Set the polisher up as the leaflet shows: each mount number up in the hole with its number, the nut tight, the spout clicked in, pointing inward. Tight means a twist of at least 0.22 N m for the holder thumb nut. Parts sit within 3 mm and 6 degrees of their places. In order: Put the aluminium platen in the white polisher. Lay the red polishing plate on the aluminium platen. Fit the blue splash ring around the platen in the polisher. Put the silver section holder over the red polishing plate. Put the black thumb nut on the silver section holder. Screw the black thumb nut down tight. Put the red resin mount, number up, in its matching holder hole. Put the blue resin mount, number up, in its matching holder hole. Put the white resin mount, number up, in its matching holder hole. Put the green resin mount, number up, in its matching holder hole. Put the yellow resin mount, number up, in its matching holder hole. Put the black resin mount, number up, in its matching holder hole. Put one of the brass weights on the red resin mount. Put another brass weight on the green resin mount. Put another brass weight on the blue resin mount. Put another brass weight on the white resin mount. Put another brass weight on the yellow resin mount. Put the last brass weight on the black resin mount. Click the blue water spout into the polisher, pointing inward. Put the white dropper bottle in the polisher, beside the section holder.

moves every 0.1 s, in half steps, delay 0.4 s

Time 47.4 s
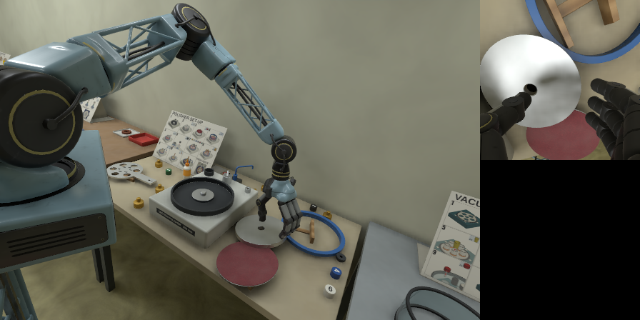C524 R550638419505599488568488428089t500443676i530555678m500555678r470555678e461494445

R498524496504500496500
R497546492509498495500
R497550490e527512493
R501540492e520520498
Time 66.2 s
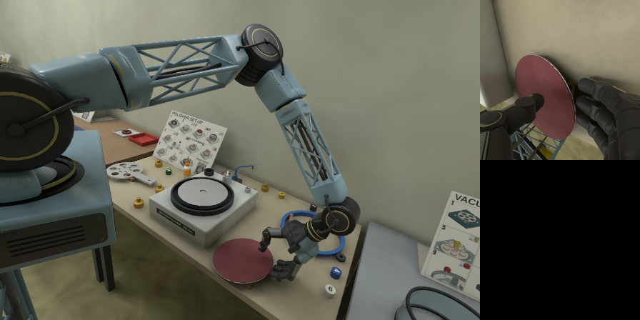C524 R544645388452584524568553450047t500465675i530534678m500535677r470537678e510502415

R494502497500476502500t500489505i500503502m500502502r500502502
hold
R500500498500498500500t500488504
Rt500499501i500499500m500499500r500499500
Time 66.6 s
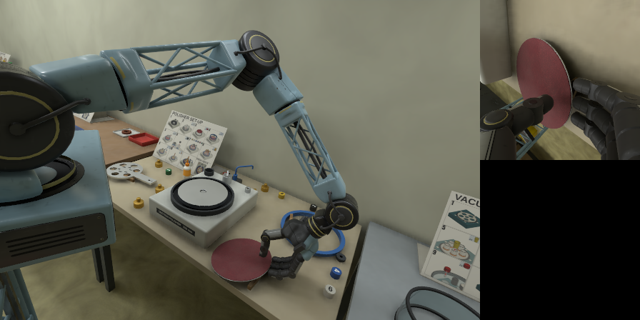C524 R542645387444582511577556469027t500479671i530527676m500529676r470529676e508506418

Rt500504500i500495500m500495500r500495500
hold
Rt500505500i500495500m500495500r500495500
Rt500504500i500495500m500495500r500495500
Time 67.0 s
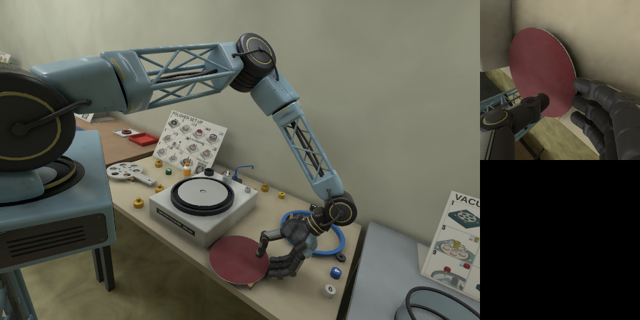C524 R542645386443582505579556477037t500469676i530529678m500530678r470530678e507507419

Rt500504500i500495500m500495500r500495500
Rt500504500i500495500m500495500r500495500
Rt500504500i500495500m500495500r500495500
Rt500504500i500495500m500495500r500495500
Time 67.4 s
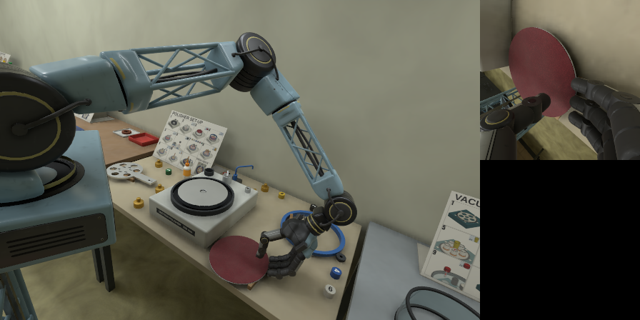C524 R541645386443582505580556477027t500474676i530524678m500524678r470525678e507507420

Rt500504500i500495500m500495500r500495500
Rt500504500i500495500m500495500r500495500
Rt500504500i500495500m500495500r500495500
Rt500504500i500495500m500495500r500495500
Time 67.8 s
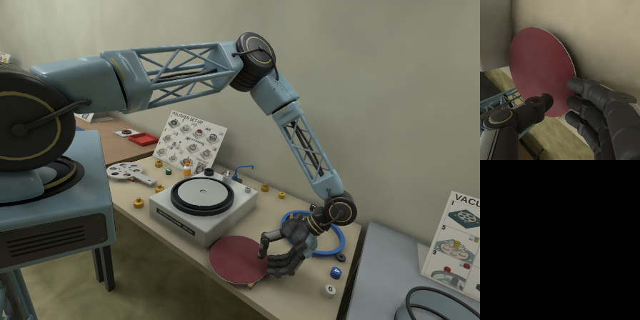C524 R541645386443582505580556477018t500478676i530519678m500519678r470520678e507507420

Rt500504500i500495500m500495500r500495500
Rt500504500i500495500m500495500r500495500
Rt500504500m500496500r500495500
Rt500504500m500497500
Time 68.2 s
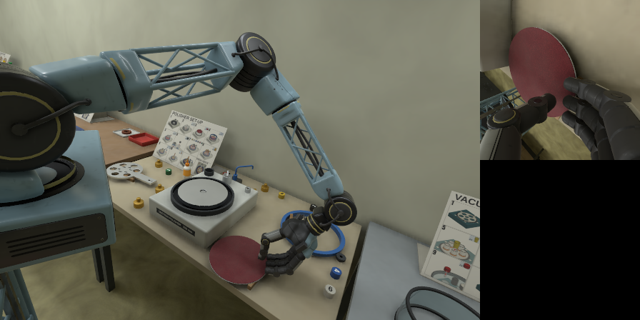C524 R541645386443582505580556477007t500483676i530513678m500513678r470513678e507507420

Rt500504500r500498500
Rt500502499i500499499m500498499r500499499
Rt500503498i500498499m500496498r500498499
Rt500502499m500496499
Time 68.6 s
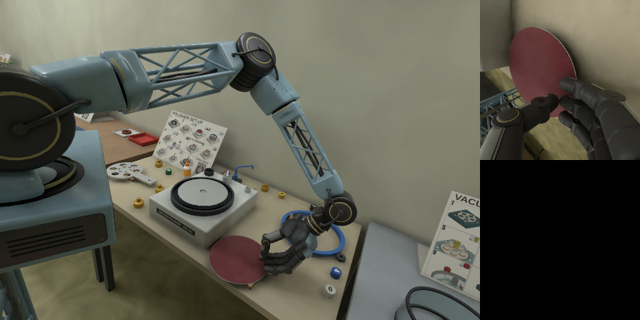C524 R541645386443582505580556477000t500486676i530508678m500508678r470508678e507507419

Ri500499500r500499500
R498494502t500499500i500503501m500500499r500503501
R498484502500502498500t500487501i500516502m500513501r500516502
R497480506498506496500t500480500i500530501m500522500r500524501
R495482508499510492500t500473500i500525500m500526500r500527500
R492490515497514488500t500478499i500517499m500518499
R490494519496520481500i500512499m500515499r500515499
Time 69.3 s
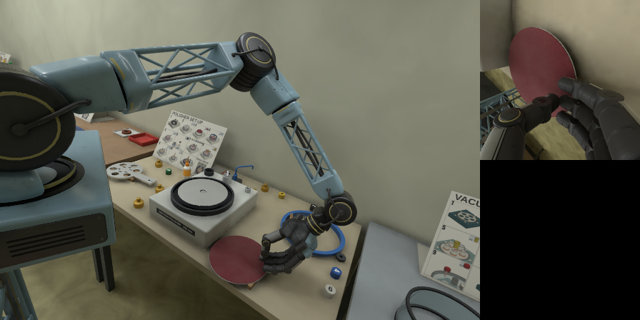C524 R541644386443582505580556477000t500487676i530507678m500508678r470506678e506505420

R487498523494524479500t500493500i500508500
R487498527494528477500e453462527
R487498527492528477500e446468532
R485498529491528475500t500499500e438466535
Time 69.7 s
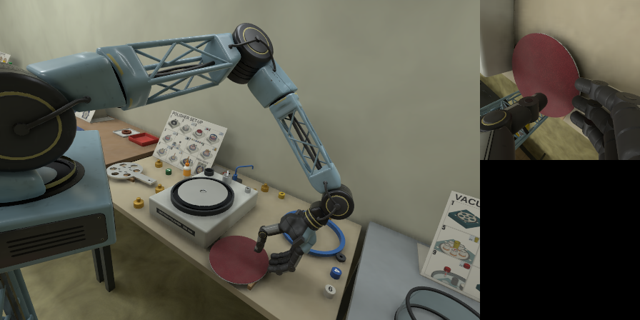C524 R541641388448585508581552472044t500465676i530532678m500532678r470532678e504501421

R485498529488528477500e436472535
R485498529488530477500e432474537
R487498527486530478500e429482539
R485498529486528478500e425486540
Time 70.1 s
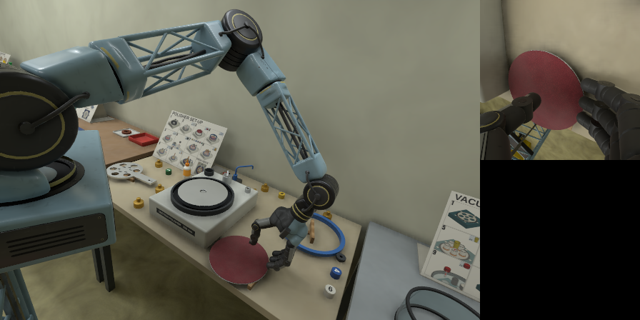C524 R538641394465593512580536453060t500458676i530540678m500541678r470540678e492492428

R487498531484528480500e421494542
R487498531484530480500e417500541
R487500531482530480500
R487500531482530482500
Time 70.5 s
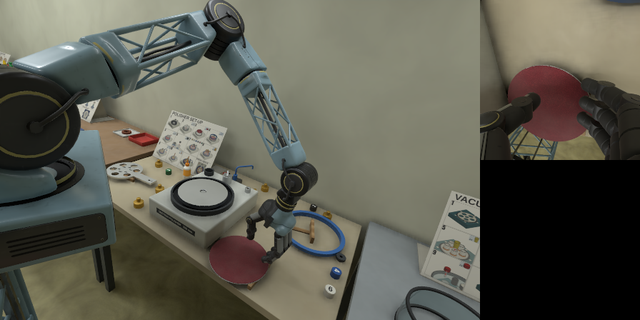C524 R536641399482598509573519434060t500457676i530540678m500541678r470540678e478489435

R486498533480530482500
R488498533480530484500
R487502531479528486500
R489502529479526488500e413556537
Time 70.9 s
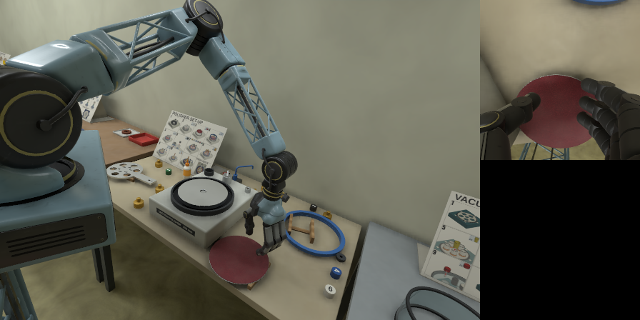C524 R534641404495600501561504421060t500457676i530540678m500541678r470540678e466489441

R491506523481522490500e424560532
R494508519485518492500e439556525
R495518511490514495500
R497532508494510497500
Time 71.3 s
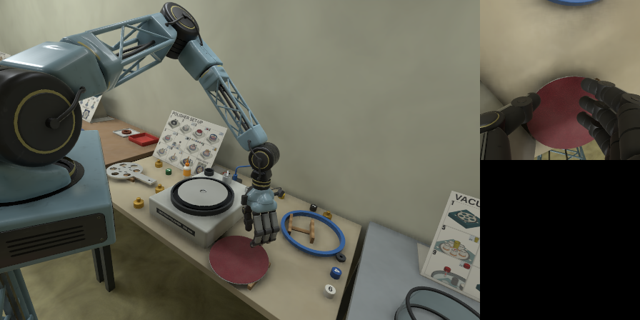C524 R531641411505599486540485410060t500457676i530540678m500541678r470540678e444497451

R496536502
R496532496
R498518486
R496508477
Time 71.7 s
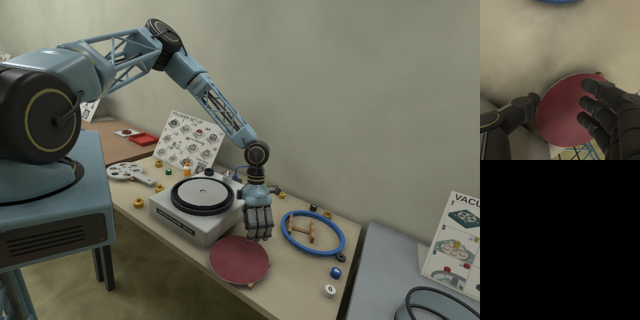C524 R530643414507597476528475407060t500457676i530540678m500541678r470540678e436507454

R493502473500500500500
R493500471
R493500469e502500500
R493498469e502502500
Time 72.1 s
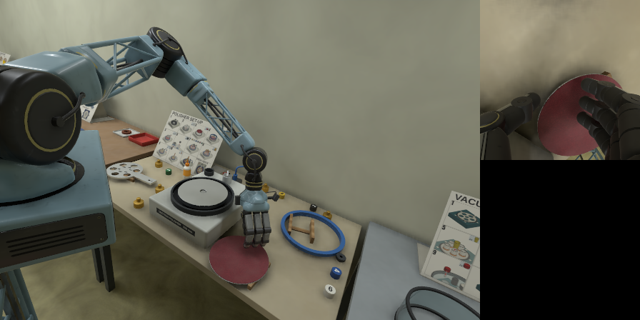C524 R529649412507596475527474407060t500457676i530540678m500541678r470540678e438509455

R493500471e506498499
R493500473e508492497
R496492479t500501500e504488496
R497474490
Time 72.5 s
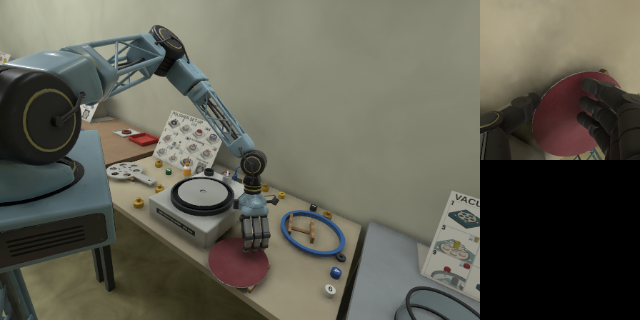C524 R528649407507596475527474407061t500457676i530540678m500541678r470540678e439509454

R499466492504502500500
R496474485510504503500
R491486469517508506500t500503500i500496500m500497500r500497500
R489492457525512507500t500507500i500493500m500493500r500493500
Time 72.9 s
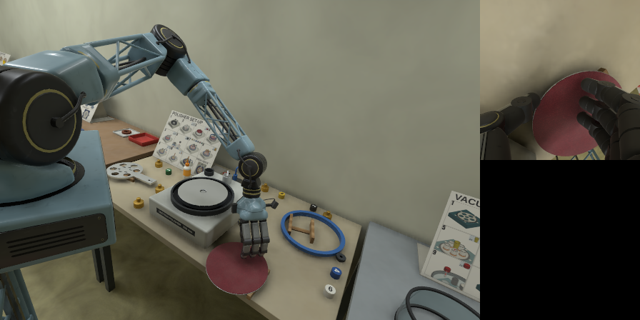C524 R526649402507596475527474407061t500457676i530540678m500541678r470540678e440507454

R488492448531516507500t500510500i500490500m500490500r500490500e602438453
R484494444533516508500t500512500i500489500m500489500r500489500
R484496444535516508500t500504500i500498500m500498500r500498500
R482496442536516506500t500506498i500496499m500497499r500497499
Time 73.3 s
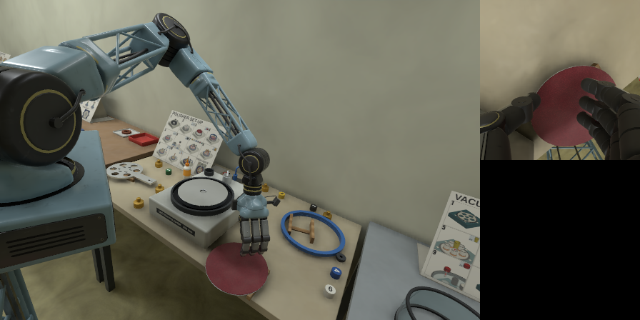C524 R525643398504598483524482404058t500458676i530539678m500540678r470539678e449495449

R484496442536516504500t500501500i500498500m500499500r500499500e609490444
R482496442536514504500t500505500i500495500m500496500r500496500e609504442
R482496444536514504500r500497501e612514436
R482498444536516502500i500497500m500496500r500496500
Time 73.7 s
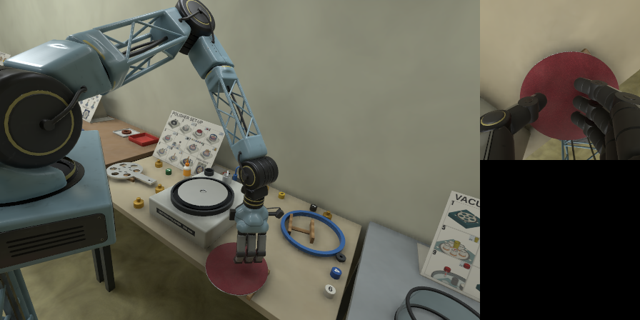C524 R522642388499600506513506401040t500468676i530530678m500531678r470530678e471487438

R482498444536516502500t500504499i500497499m500498500r500498500
R482498444536516500500t500512496i500493498m500494498r500494498
R482498444536516500500t500501500i500500501m500498500r500499500e615556408
R480498443536516498500t500503499i500499500m500498500r500498500e604580417
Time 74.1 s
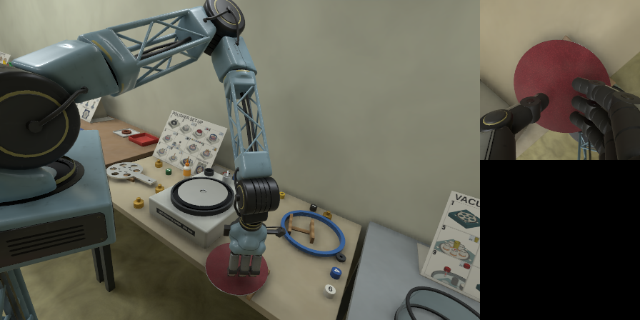C524 R519641378500596529503529404032t500472676i530526678m500528678r470527678e492488426

R480500445536514498500t500495502i500503501m500501501r500501501e598592414
R482500448534514498500m500501501e594580400
R485500456530512497500e582558394
R488498466523510496500e563532402
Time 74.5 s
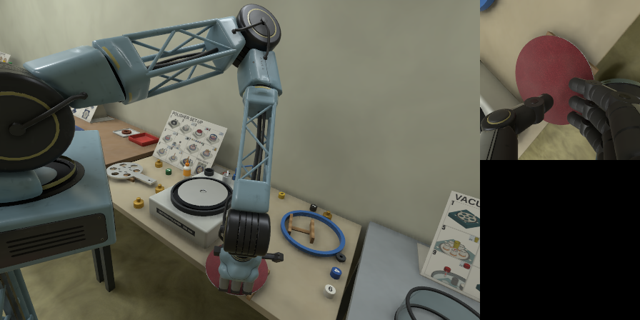C524 R516641369504587549494549413022t500479674i530521677m500523677r470523677e509494412

R490500481514506498500e540516428
hold
hold
hold
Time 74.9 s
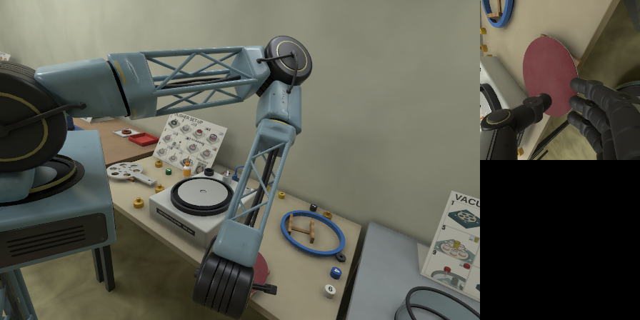C524 R513640359512574566487567427027t500475675i530524678m500525678r470524678e527509394

hold
R500516502
R501532506500502500500
R501550508500504500500e509544495
